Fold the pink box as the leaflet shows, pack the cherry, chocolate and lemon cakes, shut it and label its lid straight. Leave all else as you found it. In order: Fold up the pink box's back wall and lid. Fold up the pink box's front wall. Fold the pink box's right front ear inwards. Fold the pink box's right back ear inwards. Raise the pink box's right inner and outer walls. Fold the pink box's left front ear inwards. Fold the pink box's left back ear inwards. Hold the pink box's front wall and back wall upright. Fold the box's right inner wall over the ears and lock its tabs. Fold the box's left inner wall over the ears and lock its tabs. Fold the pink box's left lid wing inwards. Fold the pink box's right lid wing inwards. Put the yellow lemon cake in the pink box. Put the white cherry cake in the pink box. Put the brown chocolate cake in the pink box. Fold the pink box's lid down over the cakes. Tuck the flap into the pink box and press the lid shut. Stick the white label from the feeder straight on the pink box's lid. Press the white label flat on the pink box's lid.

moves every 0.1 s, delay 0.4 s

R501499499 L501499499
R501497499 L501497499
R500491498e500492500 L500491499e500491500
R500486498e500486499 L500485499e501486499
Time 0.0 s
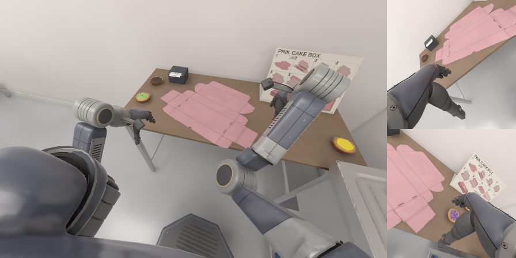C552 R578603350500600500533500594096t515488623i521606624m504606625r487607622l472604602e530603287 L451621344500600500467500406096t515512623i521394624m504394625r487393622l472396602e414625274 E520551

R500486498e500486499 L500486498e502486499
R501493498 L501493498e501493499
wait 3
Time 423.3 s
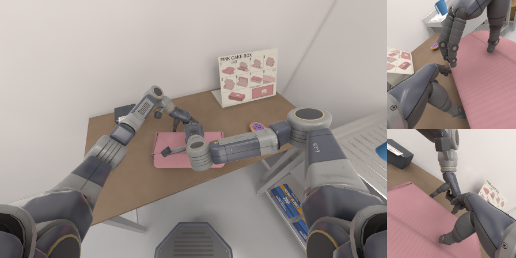C551 R497634348496594534488466593086t515496624i521597625m504597625r487598622l472598606e578578316 L491648370509598483400509497096t515512623i524394624m506394625r490460567l478461560e434602309 E500550

R498500496493498499500e501493501 Li500502500
R496499493486497498500
R496500488484498498500t500499499 Li500501500
R497503483485498498500 Li500501501
R499505481486499498500
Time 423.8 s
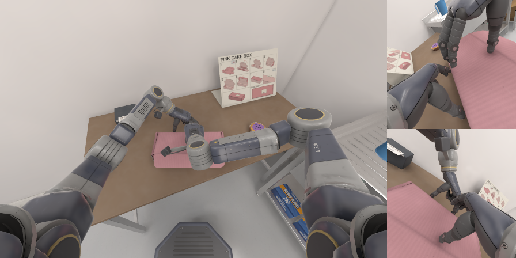C551 R497634347496595531488469594085t515497625i521597625m504597625r487598622l472598606e578578316 L491647370509598483400509497096t515512623i524392623m506394625r490460567l478461560e434602309 E500550

R500505481488500498500e498499501
R500505479495500499500e498501501
R500504478502500500500e497503501
R501505476507500501500
R501505477511500502500t500499500
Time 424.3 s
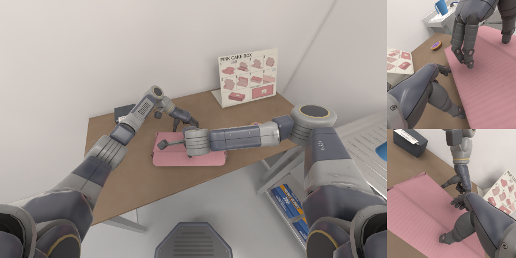C551 R495636339499600503484497599085t515497624i521597625m504597625r487598622l472598606e578576316 L491647370509598483400509497096t515512623i524393624m506394625r490460567l478461560e434602309 E500550

R501509483514500502500
R501512489516500502500t500500501
R500508493510500502500t500501500i499499500m500497500
hold
R500501499m501497501
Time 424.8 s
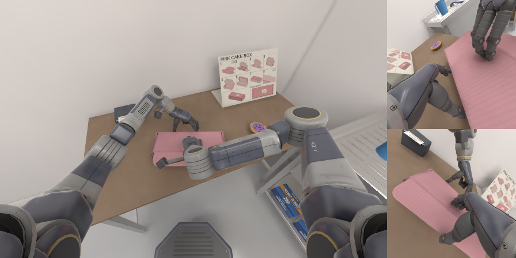C551 R496638328498599513484487598087t515496624i521598625m504599625r487598622l472598606e576578317 L491647370509598483400509497096t515512623i524394624m506394625r490460567l478461560e434602309 E500550

Ri500498501m501497501
Rm501496501
Ri500499500
hold
Rm500497500
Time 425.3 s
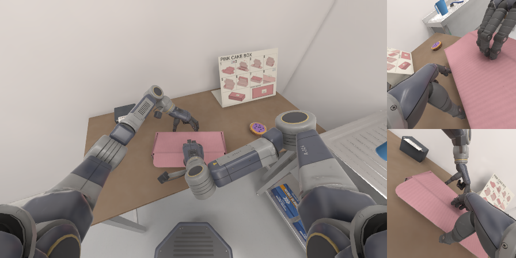C551 R496641326496597525485475596085t515497624i521597625m504598625r487598622l472598606e573582317 L491647370509598483400509497096t515512623i524394624m506394625r490460567l478461560e434602309 E500550

hold
Ri500501500
Rm500497500
hold
hold
hold
hold
Rm500496500
hold
hold
hold
Rm500497500
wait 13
Rm500498500
hold
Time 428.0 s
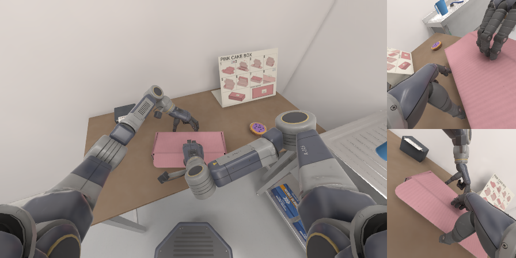C551 R496641326496597525485475596085t515497624i521597625m504597625r487598622l472598606e573582317 L491647370509598483400509497096t515512623i524394624m506394625r490460567l478461560e434602309 E500550

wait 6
Rm500498501
hold
hold
hold
R500500502
R500500505e501496500
R500500506501500500500e501494501
R500499505502500500500
R500499505503500500500m500501499
R500499506503500500500
R500498507504500501500t500503501m500502499
R501497506505500501500
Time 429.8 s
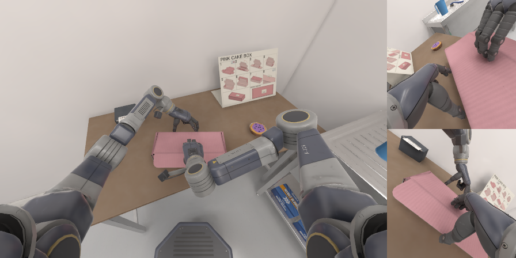C551 R496641328496597525485474595085t515496624i521597625m504595626r487598622l472598606e573581317 L491647370509598483400509497096t515512623i524394624m506394625r490460567l478461560e434602309 E500550

R501497506505500501500t500507501m500501500
R501497506506500501500t499509502
R501497508506500501500t499511502 Li503501500
R501496509505500501500t498511502
R501496511t498514502
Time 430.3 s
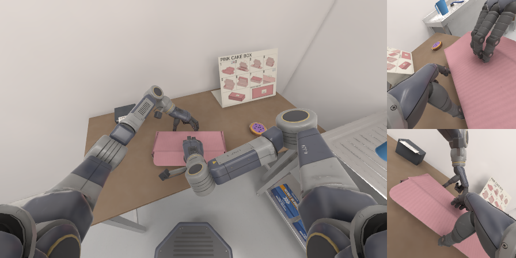C551 R495640331495595531485468594091t516491623i521597625m504596625r487598622l472598606e573581317 L491647370510598483400509496096t515512623i522394624m506394625r490460567l478461560e434602309 E500550

R501495514501501500500t498515502 Lt502500500i505501501
R501495517497501499500t498516503e505489501 Lt503500500
R500495518494500498500t498515502i500499500e507486501 Lt504501500i506502501
R500497520492500498500t497516503e508488500 Lt505501500
R501500521489500498500t498518503m500499501e508490499 Lt506501500
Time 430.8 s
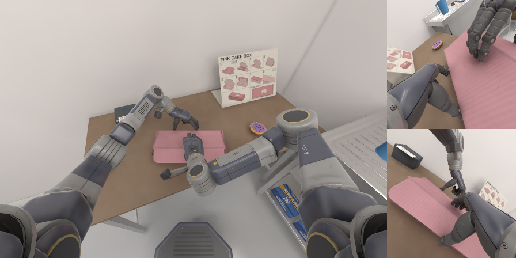C551 R495639335493592537485462591092t516490623i521597625m504597625r487598622l472598606e574580317 L491647370510598484401509496096t513512623i520394623m506394625r490460567l478461560e434602309 E500550

R501503521487500498500t498518503i501495501m500498501e506491499 Li507502500
R500504518487501498500t498518503e503493500 Lt506500500i508502500
R500504510491500499500t498516502i501492502m500495501e501496500 Lt506500500i508502500
Ri500492502m500495501 Lt506500500i508504502
Rt500502500i500492502m500498501r500494500l500497502 Li506507503
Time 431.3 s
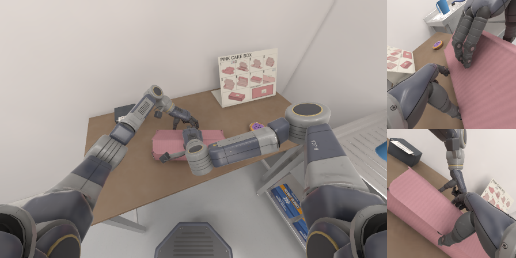C551 R495636343496596526484474595093t515493624i521601624m504600624r487598622l472598606e576574318 L491647371510598484401509495096t512512623i520394624m506394625r490460567l478461560e434602309 E500550

Rt500502500m500498500l500496502 Lt505500500i505508502
Lt504500500
Rt499503500i499495501m500499500 Lt503498500i502506501
R501503499t499502500i499496500m500501500 Lt503497500
R501503499t499501500i500497500 Lt502496501i501506502
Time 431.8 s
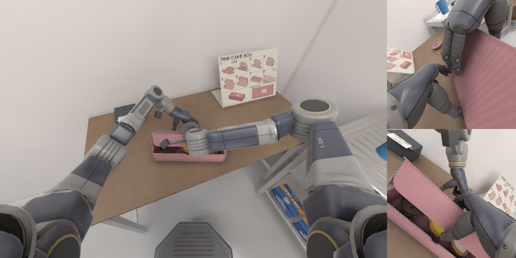C551 R495636347497599516484484597080t515503626i521599625m504597625r487597622l472597606e577572317 L491647370510598483400509496096t517513622i526395624m506394625r490460567l478461560e434602309 E500550

Rt499501500 Li500507502
Rt499501500i500498501 Lt500497501i500508502
Rt498501500 Lt500497500i500508502
Lt499497500i500506501
Rt498502500 Lt499498500
